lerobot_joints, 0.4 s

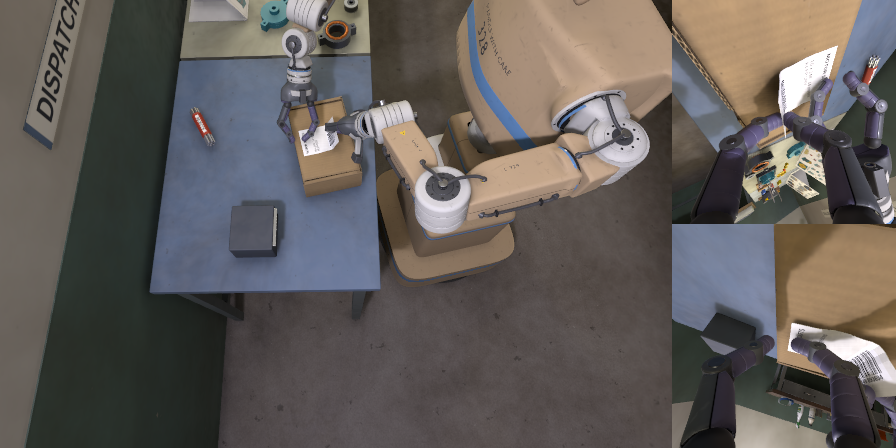R joints 88 21 -109 70 -33 15 -38, 530 -70 103, 21 58 -79, -97 -1 -26, 17, tips 0 -18 146, 0 15 145. L joints 87 8 -101 96 -45 -26 -21, 434 -56 124, 38 -49 -78, 89 -4 46, 0, tips 0 6 146, 0 -7 146. Torso joints 541. Base. Camera 539 528 1101, -5 -32 -95, -97 22 -3
{"right_j1.pos": 87.8, "right_j2.pos": 20.9, "right_j3.pos": -108.8, "right_j4.pos": 70.2, "right_j5.pos": -33.3, "right_j6.pos": 15.2, "right_j7.pos": -38.5, "right_grip.pos": 13, "right_thumb_x.pos": 0.0, "right_thumb_y.pos": -18.4, "right_thumb_z.pos": 146.1, "right_index_x.pos": 0.0, "right_index_y.pos": 15.0, "right_index_z.pos": 145.1, "left_j1.pos": 87.0, "left_j2.pos": 7.9, "left_j3.pos": -101.4, "left_j4.pos": 96.3, "left_j5.pos": -44.6, "left_j6.pos": -25.8, "left_j7.pos": -20.8, "left_grip.pos": 0, "left_thumb_x.pos": 0.0, "left_thumb_y.pos": 6.1, "left_thumb_z.pos": 145.9, "left_index_x.pos": 0.0, "left_index_y.pos": -6.7, "left_index_z.pos": 146.3, "t1.pos": 541.2, "forward.pos": 0.0, "left.pos": 0.0, "turn_left.pos": 0.0}

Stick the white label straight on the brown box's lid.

{"right_j1.pos": 87.6, "right_j2.pos": 20.7, "right_j3.pos": -109.0, "right_j4.pos": 69.9, "right_j5.pos": -33.2, "right_j6.pos": 15.0, "right_j7.pos": -38.5, "right_grip.pos": 21, "right_thumb_x.pos": 0.0, "right_thumb_y.pos": -18.5, "right_thumb_z.pos": 146.2, "right_index_x.pos": 0.0, "right_index_y.pos": 24.2, "right_index_z.pos": 149.2, "left_j1.pos": 87.1, "left_j2.pos": 14.9, "left_j3.pos": -101.5, "left_j4.pos": 103.7, "left_j5.pos": -44.5, "left_j6.pos": -27.1, "left_j7.pos": -21.4, "left_grip.pos": 17, "left_thumb_x.pos": 0.0, "left_thumb_y.pos": 20.6, "left_thumb_z.pos": 145.2, "left_index_x.pos": 0.0, "left_index_y.pos": -20.0, "left_index_z.pos": 146.1, "t1.pos": 541.0, "forward.pos": 0.0, "left.pos": 0.0, "turn_left.pos": 0.0}
